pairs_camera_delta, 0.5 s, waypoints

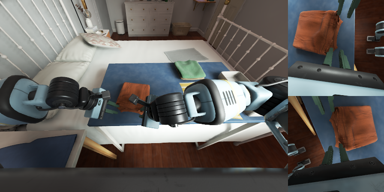R -7 77 434, -36 22 91, 16 -94 29, 20. L -133 61 447, 46 33 82, -14 94 -30, 20. Base. Head 0 52. Camera 1232, 0 -62 -78

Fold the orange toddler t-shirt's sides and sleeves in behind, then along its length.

R: position x=+0 y=-24 z=-30 rotation rx=-10.7 ry=-1.4 rz=+1.2 | L: position x=+1 y=-24 z=-31 rotation rx=-10.4 ry=-1.2 rz=+0.8 | base forward=+0 left=+0 turn_left=+0.0
